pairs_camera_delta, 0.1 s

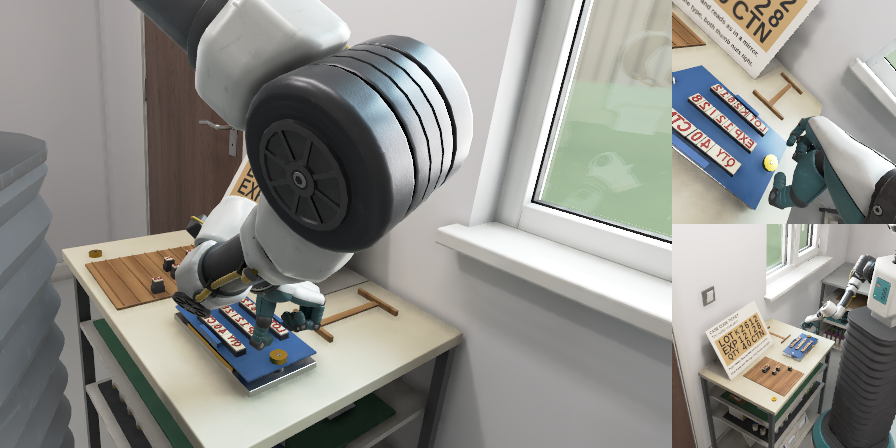R -80 171 679, -11 94 33, 64 -19 75, 26, tips 16 18 106, 16 75 108, 6 43 74, -10 40 66, -22 39 59. Base. Camera 458, 11 -94 -33

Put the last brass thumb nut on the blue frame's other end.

position x=+0 y=+0 z=+0 grip=+1 thumb thumb_x=+0 thumb_y=+0 thumb_z=+0 index index_x=+0 index_y=+0 index_z=+0 middle middle_x=+0 middle_y=+0 middle_z=+0 ring ring_x=+0 ring_y=+0 ring_z=+0 little little_x=+1 little_y=+0 little_z=-1 | base forward=+0 left=+0 turn_left=+0.5
